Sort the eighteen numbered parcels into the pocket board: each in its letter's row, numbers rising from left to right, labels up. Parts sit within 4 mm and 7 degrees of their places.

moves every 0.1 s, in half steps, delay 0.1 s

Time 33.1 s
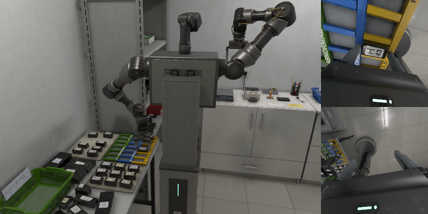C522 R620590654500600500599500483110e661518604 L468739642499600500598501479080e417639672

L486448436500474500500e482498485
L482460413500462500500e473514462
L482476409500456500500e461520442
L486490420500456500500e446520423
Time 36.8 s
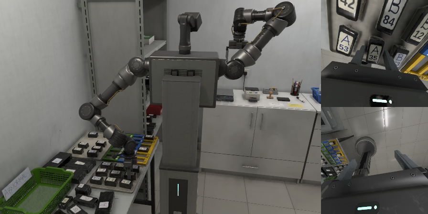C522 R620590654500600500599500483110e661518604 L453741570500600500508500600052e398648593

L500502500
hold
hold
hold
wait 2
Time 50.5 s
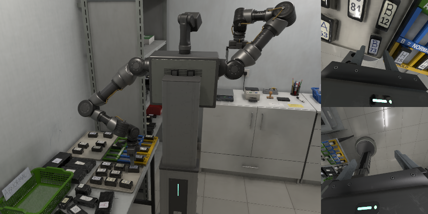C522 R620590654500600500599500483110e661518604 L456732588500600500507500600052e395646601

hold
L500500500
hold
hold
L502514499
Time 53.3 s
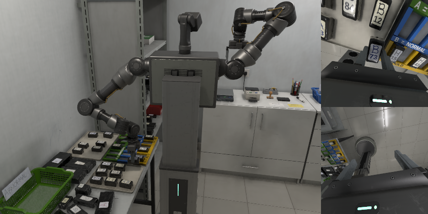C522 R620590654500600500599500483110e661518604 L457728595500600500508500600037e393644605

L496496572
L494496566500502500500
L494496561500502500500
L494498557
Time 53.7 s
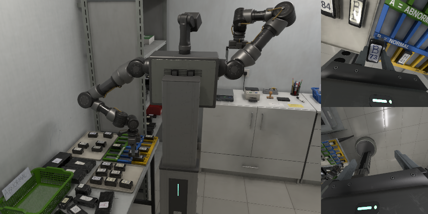C522 R619590654500600500599500483110e661518604 L456726612500600500510500599037e389635630

L492500558500502500500
L490500566498504501500
L490502589498506501500
L486500615498506501500
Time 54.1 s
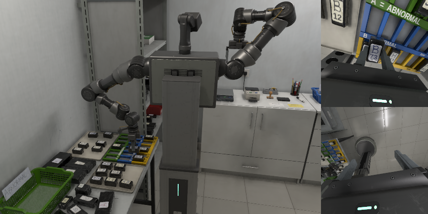C522 R620590654500600500599500483110e661518604 L455725624501600501512499599037e392631647

L486500626498506501500e523466579
L487500628498506501500e520466567
L490502626498506501500e518470554
L490502622e516474544
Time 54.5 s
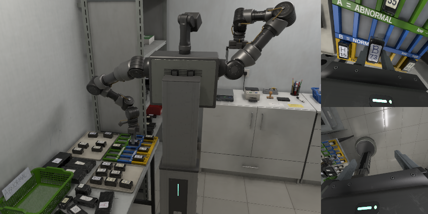C522 R620590654500600500599500483110e661518604 L453726649500600500516500599037e396625660

L491504616500504500500
L494506601500506500500
L495512579
L496514553501504502500
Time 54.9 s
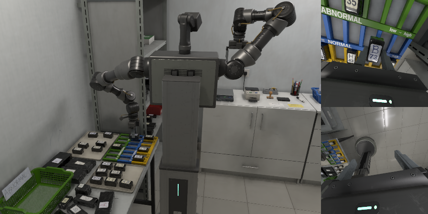C522 R620590654500600500599500483110e661518604 L451727670500600499520501598037e399622666

L497514527
L499510510
hold
hold
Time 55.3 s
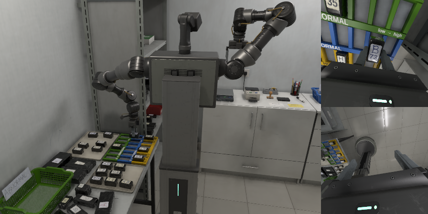C522 R620590654500600500599500483110e661518604 L451729675500600500521500598037e401623667

hold
hold
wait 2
L499514498
L499530498
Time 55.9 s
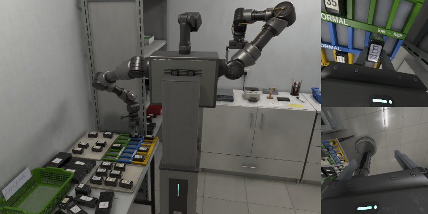C522 R620590654500600500599500483110e661518604 L451729675500600500521500598037e401623667

L501540497
L500540500
L500536500
L500530500
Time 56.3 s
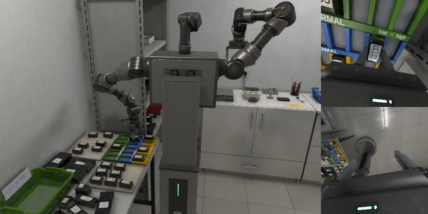C522 R620590654500600500599500483110e661518604 L451736675500600500521500598037e402627667

L502520499
L500512500502500499509
hold
hold
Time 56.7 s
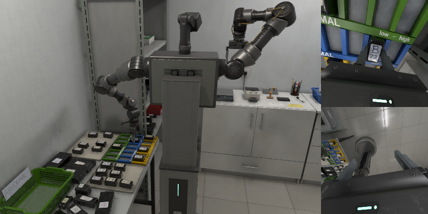C522 R620590654500600500599500483110e661518604 L451740675500600500521500598037e404630666

hold
hold
L500500500
hold
hold
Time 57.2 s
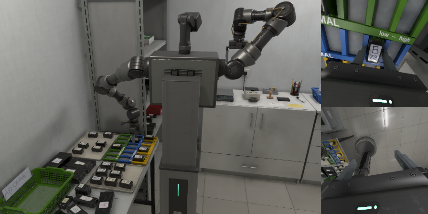C522 R620590654500600500599500483110e661518604 L451741675500600500521500598046e404630666

L500490500
L498478497
L492458486
L484448468498500501506e469462490
L472448440
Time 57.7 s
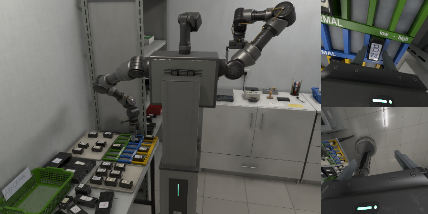C522 R620590654500600500599500483110e661518604 L450737674500600501521499598046e402627665

L460458415
L451476396
L447490394
L447498390
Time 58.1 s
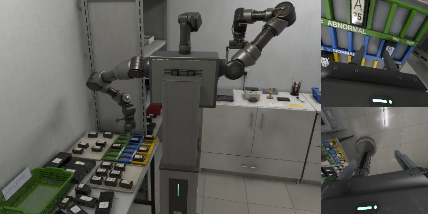C522 R620590654500600500599500483110e661518604 L443728660500600500521500598052e392620657

L446500392
L449500393
L448500391
L448500391
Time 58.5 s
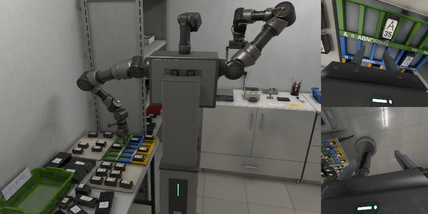C522 R619590654500600500599500483110e661518604 L433728639499600500521500598052e383615643

L447500394
L447500394
L449500398
L454504406e497506474
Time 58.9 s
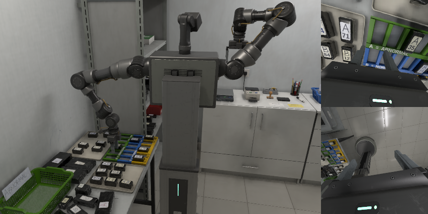C522 R620590654500600500599500483110e661518604 L422728617499600499521501598052e379611632

L459508418e502516483
L470514437
L479516457
L490516478
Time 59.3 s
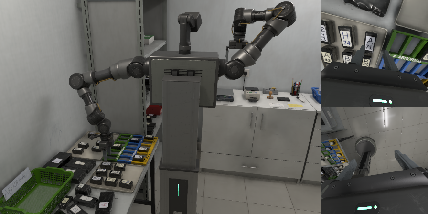C522 R620590654500600500599500483110e661518604 L414730600500600500521500598052e379614627

L498512492
hold
hold
hold
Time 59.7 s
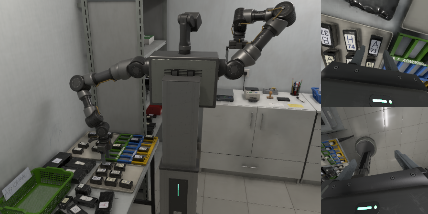C522 R620590654500600500599500483110e661518604 L413732598500600500521500598052e379616627

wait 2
L500514500
L500528500499498498500
L503538501
L501538502
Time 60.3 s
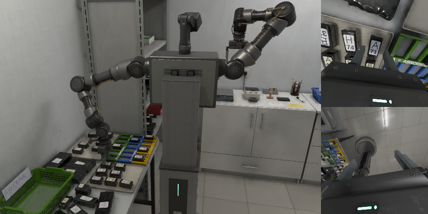C522 R620590654500600500599500483110e661518604 L413736598500600500520500598052e381619627

L500530500
L499520498
L500510500
hold
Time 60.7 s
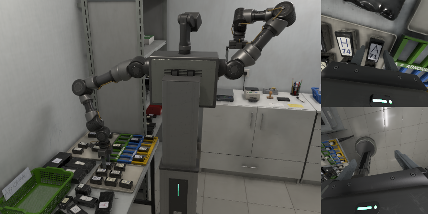C522 R620590654500600500599500483110e661518604 L413741598500600499520500598052e382623627

hold
L500500500500500500482
hold
hold
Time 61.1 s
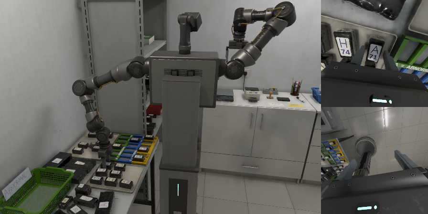C522 R620590654500600500599500483110e661518604 L413741598500600499520500598040e382623627

L502502499
hold
hold
L500490500
L500476500
